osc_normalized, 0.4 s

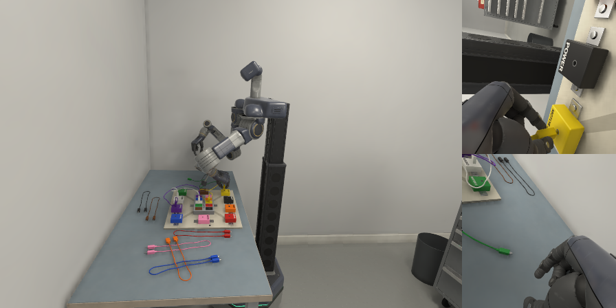R 361 -372 965, -8 12 -99, 82 57 0, 15, tips 15 26 125, 15 69 126, 6 43 74, -10 40 66, -21 39 59. L 186 13 863, -18 -58 -80, 96 -26 -3, 3, tips 17 -33 125, 16 -57 125, 7 -45 63, -10 -43 56, -22 -42 51. Base. Camera 323 1445 1485, -11 -96 -27, -99 10 5

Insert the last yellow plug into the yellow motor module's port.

[0.000, 0.000, 0.000, 0.000, 0.000, 0.000, 0.69, 0.000, 0.000, 0.000, 0.000, 0.000, 0.000, 0.000, 0.000, 0.000, 0.000, 0.000, 0.000, 0.000, 0.000, 0.000, -0.010, -0.002, -0.027, -0.016, -0.070, -0.001, 1.00, 0.004, -0.008, -0.001, 0.000, 0.000, 0.000, 0.000, 0.000, 0.000, 0.000, 0.000, 0.000, 0.000, 0.000, 0.000, 0.000, 0.000, 0.000]
